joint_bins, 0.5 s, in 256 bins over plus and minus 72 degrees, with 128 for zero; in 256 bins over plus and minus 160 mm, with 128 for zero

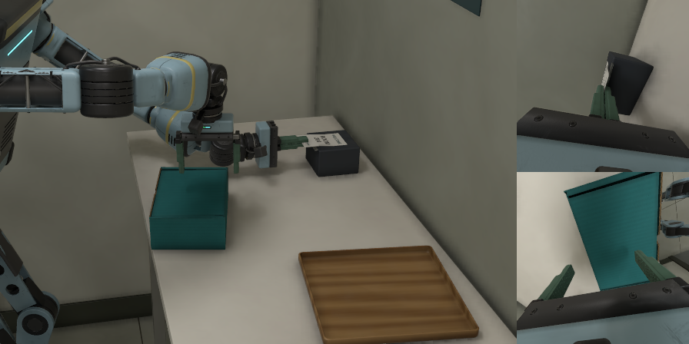R joints 110 6 -105 71 96 -77 -27, 530 5 141, 1 0 -100, -100 -4 -1, 110. L joints 61 20 -56 51 119 43 25, 744 298 79, 96 27 0, 0 0 -100, 0. Torso joints 471. Base. Camera 696 -1654 937, -3 90 -44, 100 4 1

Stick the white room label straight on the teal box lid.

128 128 128 128 128 128 128 255 128 132 127 137 136 131 121 1 127 128 128 128
